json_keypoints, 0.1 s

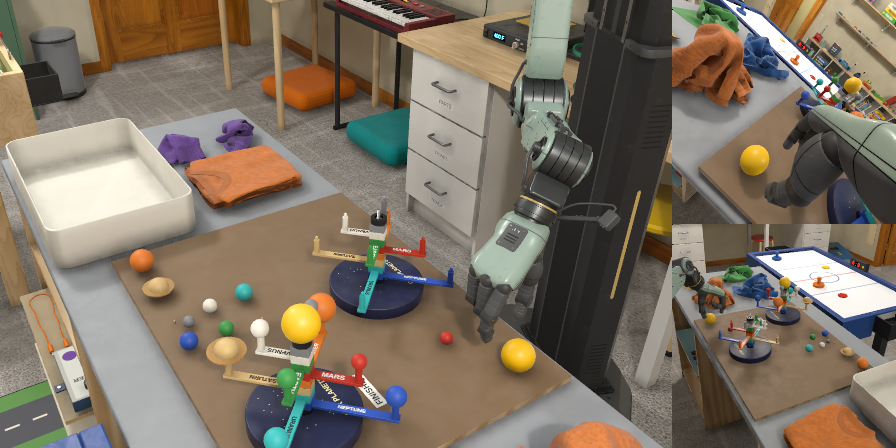R 307 488 843, 0 0 -100, 84 55 0, 41, tips 19 14 149, 19 97 150, 8 52 89, -13 48 80. Base. Camera 691 1274 1543, -13 -84 -53, -99 16 0
{"arm": {"points": [307.3, 487.7, 962.6, 281.5, 470.8, 842.7, 332.7, 504.2, 842.5], "thumb": [19.3, 14.4, 148.8], "index": [19.3, 96.8, 149.6], "middle": [7.9, 52.3, 89.3], "ring": [-13.4, 48.4, 80.2]}, "base": [0.0, 0.0, 0.000]}

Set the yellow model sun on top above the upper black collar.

{"arm": {"points": [301.9, 495.8, 955.5, 276.1, 479.0, 835.6, 327.3, 512.2, 835.4], "thumb": [19.4, 14.5, 148.8], "index": [19.3, 97.1, 149.6], "middle": [7.9, 52.3, 89.4], "ring": [-13.5, 48.1, 79.8]}}
